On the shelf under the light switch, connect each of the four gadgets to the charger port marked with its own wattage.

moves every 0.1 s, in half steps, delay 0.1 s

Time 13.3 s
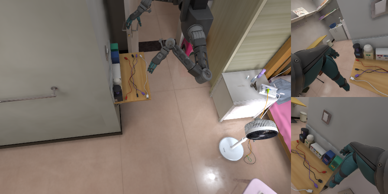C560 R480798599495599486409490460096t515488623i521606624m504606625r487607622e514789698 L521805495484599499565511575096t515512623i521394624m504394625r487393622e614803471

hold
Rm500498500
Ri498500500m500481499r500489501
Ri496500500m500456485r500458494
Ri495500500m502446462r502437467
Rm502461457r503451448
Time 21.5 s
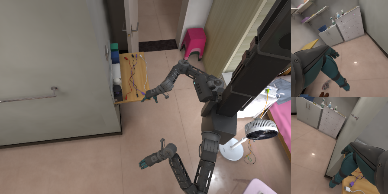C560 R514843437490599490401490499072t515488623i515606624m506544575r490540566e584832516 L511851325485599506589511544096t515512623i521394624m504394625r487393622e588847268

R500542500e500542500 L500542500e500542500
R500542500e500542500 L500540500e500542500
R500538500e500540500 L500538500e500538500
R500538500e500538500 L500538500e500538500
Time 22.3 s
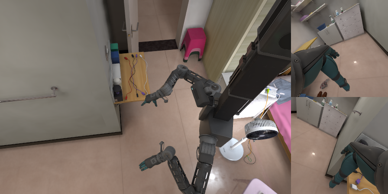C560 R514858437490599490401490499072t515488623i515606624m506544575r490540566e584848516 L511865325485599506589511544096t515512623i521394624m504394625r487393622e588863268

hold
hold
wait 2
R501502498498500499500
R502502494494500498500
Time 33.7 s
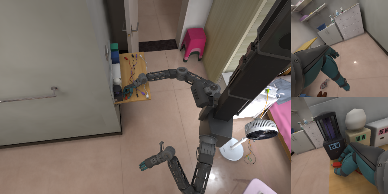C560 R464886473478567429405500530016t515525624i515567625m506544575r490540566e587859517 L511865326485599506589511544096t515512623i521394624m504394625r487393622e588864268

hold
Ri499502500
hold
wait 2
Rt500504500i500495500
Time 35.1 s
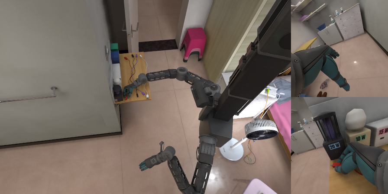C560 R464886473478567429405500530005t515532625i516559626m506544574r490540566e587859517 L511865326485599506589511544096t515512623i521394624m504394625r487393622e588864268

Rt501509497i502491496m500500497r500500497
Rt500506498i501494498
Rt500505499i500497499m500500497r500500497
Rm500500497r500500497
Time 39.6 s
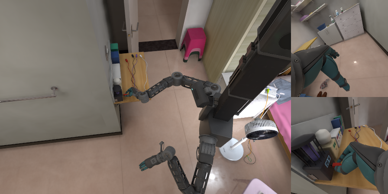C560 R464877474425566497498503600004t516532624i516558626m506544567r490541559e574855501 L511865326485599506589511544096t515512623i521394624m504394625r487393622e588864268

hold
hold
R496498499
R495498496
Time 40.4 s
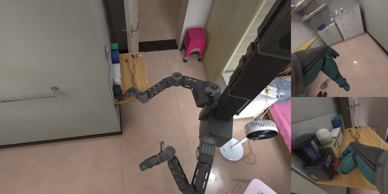C560 R463878474425566497498503600004t516533624i516558626m506544567r490541559e573855500 L511865326485599506589511544096t515512623i521394624m504394625r487393622e588864268

Rt502506498i501493498m500500499r500501499
Rt502507498m500500498
Ri501492498m500500497r500501498
Rm500501498
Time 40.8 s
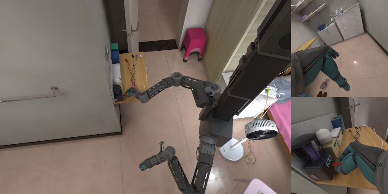C560 R463878474425566497498503600004t516533624i516558625m506544565r490542558e573855500 L511865326485599506589511544096t515512623i521394624m504394625r487393622e588864268

Rm500501498
Rr500500499
hold
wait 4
R494500498
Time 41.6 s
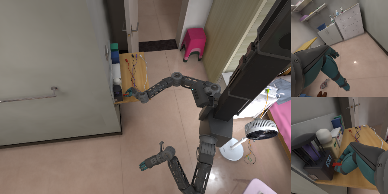C560 R463878474425566497498503600004t516532624i516558626m506545563r490543556e573855500 L511865326485599506589511544096t515512623i521394624m504394625r487393622e588864268

R491498497
R487498496t500508498i501492497
R486498497t501510497i502490496
Rt502512497i502488496
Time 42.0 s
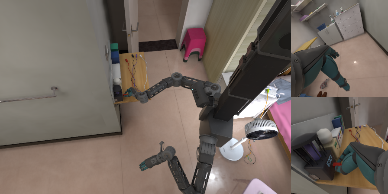C560 R462878473425566497498503600004t515533624i516558625m506545563r490543556e573855499 L512866326485599506589511544096t515512623i521394624m504394625r487393622e588864268

R492498497t502514496i502486495
Rt503515495i503485494
Rt503516495i503482493
hold
R498498499r500501499
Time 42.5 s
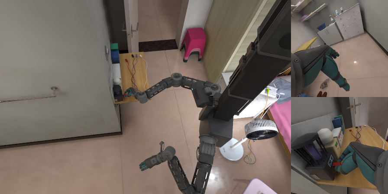C560 R461877473425566497498503600003t516534624i516558625m506545563r490543556e572855498 L512866326485599506589511544096t515512623i521394624m504394625r487393622e588864268

R500500500t503516494i503483493
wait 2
R500498500t502511497i502488496
Rt502506499i501493498
hold
R501500503
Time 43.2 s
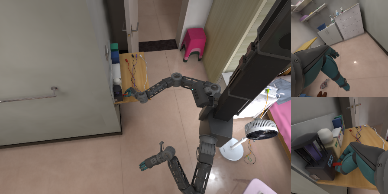C560 R461877473425566497498503600004t516533624i516558625m506545563r490544555e573855498 L511865326485599506589511544096t515512623i521394624m504394625r487393622e588864268

hold
R501500503
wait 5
R501500503
hold
hold
R502500501t500504499i500497499
Rt500501500i500501500
R503500499t500498500i500502500
R503498499t500496500i499504500
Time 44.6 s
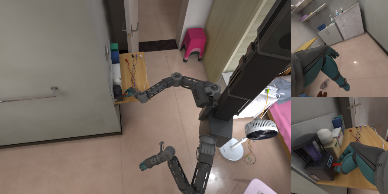C560 R462877474425566497498503600006t516531625i516559626m506545563r490544555e573855499 L511865325485599506589511544096t515512623i521394624m504394625r487393622e588864268

R506492500t500493500i499508500m500500502r500499503
R510482501t499496500m500498506r500499505
R520470504500496500500t499499500m500499504r500499505
R527462507500492500500m500498505r500499505e516480535
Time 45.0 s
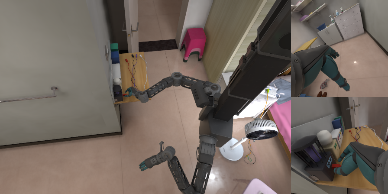C560 R463875474425566497498503600015t516526625i515566626m507544567r490542559e573855500 L511865325485599506589511544096t515512623i521394624m504394625r487393622e588864268

R532466513500480500500m500498504r500499505
R531478515500468500500m500499504r500499504
R530492516500462500500r500499503
R525498513500462500500m500501502
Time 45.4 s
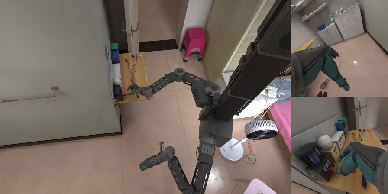C560 R470869476426566485482502598013t515526625i515567626m507542572r490541565e579852510 L511865326485599506589511544096t515512623i521394624m504394625r487393622e588864268

R521502513500462500500
R519502513500462500500m500501502
R518506515500462500500
R519506513500460500500e547496541
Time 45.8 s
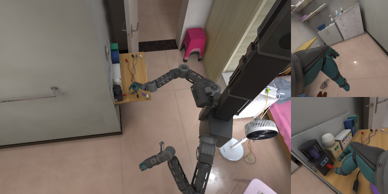C560 R474869478433566466457502590014t515526625i515567626m507543573r490540566e589854521 L511865325485599506589511544096t515512623i521394624m504394625r487393622e588864268

R519506513500460500500
R517504512500462500500
R517506512500462500500
R517504512500462500500
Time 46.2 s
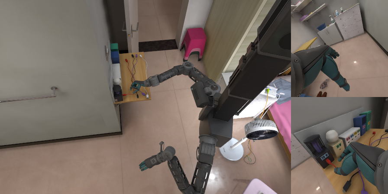C560 R479871479444566450434501575014t515526625i515567626m507543574r490540566e599854529 L511865326485599506589511544096t515512623i521394624m504394625r487393622e588864268

R518506515500462500500
R517506512500462500500
R517506512500460500500
R516504510500460500500e516492510
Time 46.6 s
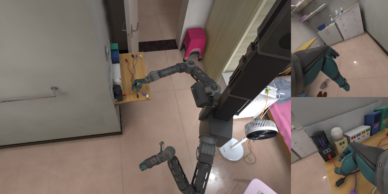C560 R483872481460566437416501555014t515526625i515567626m507543574r490540566e605853533 L511865326485599506589511544096t515512623i521394624m504394625r487393622e588864268

R518504510500462500500
R518504510500462500500
R518506508500460500500
R516506508500460500500
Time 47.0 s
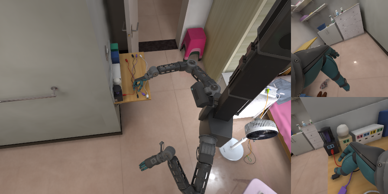C560 R487873484478566429405501531014t515526625i515567626m507543574r490540566e608853534 L511865326485599506589511544096t515512623i521394624m504394625r487393622e588864268

R517504506500460500500
R516504508500460500500
R516504508500462500500
R515504507499464502500
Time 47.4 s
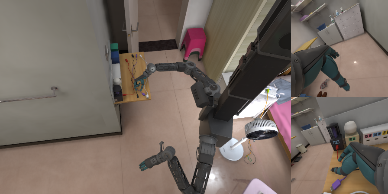C560 R491873485498566425400501504014t515526625i515567626m507543574r490540566e605857532 L511865326485599506589511544096t515512623i521394624m504394625r487393622e588864268

R513504504499470502500
R511504504500476500500
hold
R501500503502496501500
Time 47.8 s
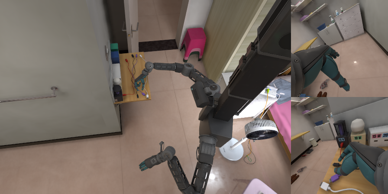C560 R494874486512566426401500484014t515526625i515567626m507543574r490540566e601859529 L511865325485599506589511544096t515512623i521394624m504394625r487393622e588864268

hold
hold
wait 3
R499500497
hold
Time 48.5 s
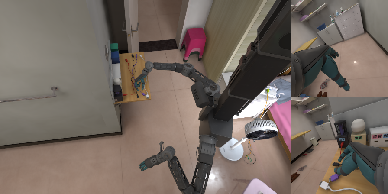C560 R494874486512567427401500484014t515526625i515567626m507543574r490540566e600858529 L511865325485599506589511544096t515512623i521394624m504394625r487393622e588864268

hold
hold
R496506494
R490514486
R481524475500502500500e489504490
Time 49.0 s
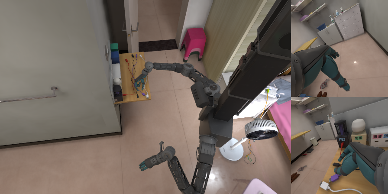C560 R494874486512567427401500484014t515526625i515567626m507543574r490540566e600859529 L511865326485599506589511544096t515512623i521394624m504394625r487393622e588864268

R475528468500504500500e485506487
R475532466500504500500e484508486
R480534472500504500500
R489530484
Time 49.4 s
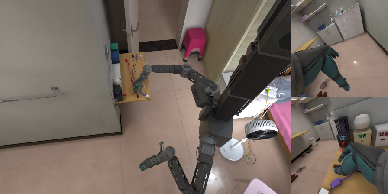C560 R489880480511567426401500486014t515526625i515567626m507543574r490540566e596860526 L511865325485599506589511544096t515512623i521394624m504394625r487393622e588864268

R494522492
R498518499
R499514502
hold
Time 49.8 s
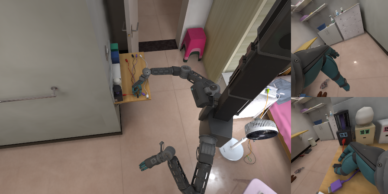C560 R487885477510567426401500487014t515526625i515567626m507543574r490540566e595862525 L511865325485599506589511544096t515512623i521394624m504394625r487393622e588864268

hold
Rt499506500i500494500
R500502500
Rt500506500i501494500
